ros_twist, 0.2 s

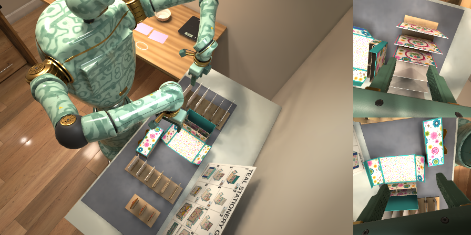R 482 -83 1099, 1 1 -100, -99 -12 -1, 78. L 446 195 1068, -1 0 -100, 1 100 0, 52. Base. Camera 667 -402 1875, -20 41 -89, 83 55 7

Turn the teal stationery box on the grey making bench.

right_twist: {linear: {x: 0.086, y: -0.095, z: -0.069}, angular: {x: -0.04, y: 0.01, z: -1.69}}
right_gripper: {position: 0.072}
left_twist: {linear: {x: 0.134, y: -0.137, z: -0.119}, angular: {x: 0.02, y: -0.01, z: -0.04}}
left_gripper: {position: 0.040}
cmd_vel: {linear: {x: 0.000, y: 0.000}, angular: {z: 0.00}}
